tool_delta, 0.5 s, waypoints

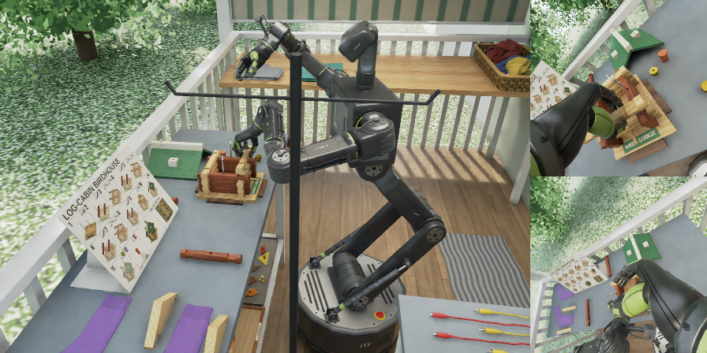R -90 520 1560, -24 42 -87, -78 45 43, 37, tips 15 21 124, 23 73 126, 6 73 125, -10 40 66, -21 39 59. L -95 810 1469, -2 100 -5, 98 1 -19, 18, tips 14 -31 123, 23 -64 125, 6 -64 124, -10 -43 56, -22 -42 51. Base. Camera 942, -1 53 85, 100 3 0

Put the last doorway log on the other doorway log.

R500500501500499500500t500500500i500500500m500501500r500500500l500500499 L498500502499504499485t505469486i498516494m499515493r500500500l500500500 B500500500
